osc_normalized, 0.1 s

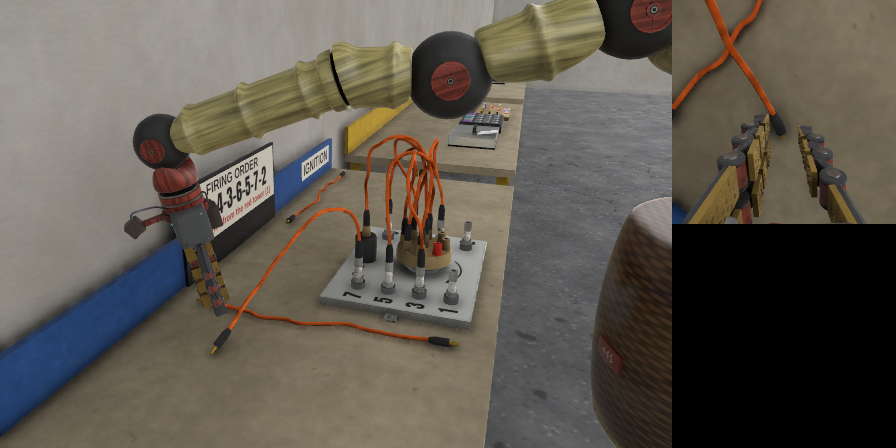R 795 -162 107, -20 -7 -98, -37 93 1, 27. Base. Camera 618 663 572, -3 -93 -37, -100 2 1

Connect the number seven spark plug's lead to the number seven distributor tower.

[-0.003, 0.001, -0.007, 0.000, 0.000, 0.000, 0.59, 0.000, 0.000, 0.000]
